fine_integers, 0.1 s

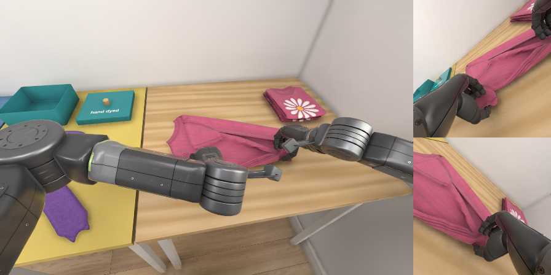R 472 -331 31, 8 0 -100, 100 0 8, 31, tips 15 24 124, 21 70 125, 4 70 125, -13 70 121, -28 72 109. L 423 -92 41, 13 0 -99, -99 1 -13, 31, tips 15 -24 124, 21 -70 125, 4 -70 125, -12 -70 122, -27 -72 109. Base. Camera 164 -19 477, 67 -14 -73, -18 -98 3
47227,-33060,3118,21810,21790,811,3079,1500,2384,12448,2056,6957,12509,432,6968,12499,-1293,7046,12136,-2757,7237,10937,42276,-9199,4087,-21442,21595,-1471,3118,1501,-2373,12444,2110,-6968,12508,391,-7015,12506,-1245,-7047,12156,-2730,-7229,10923,0,0,0

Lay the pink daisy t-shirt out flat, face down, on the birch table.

47148,-33013,4196,21955,21761,737,3267,1505,2264,12450,2055,7056,12508,434,7067,12499,-1292,7191,12134,-2755,7337,10935,41907,-9052,5940,-21543,21697,-1164,3305,1506,-2254,12445,2109,-7067,12507,392,-7114,12506,-1243,-7145,12155,-2726,-7329,10921,0,-5,-3
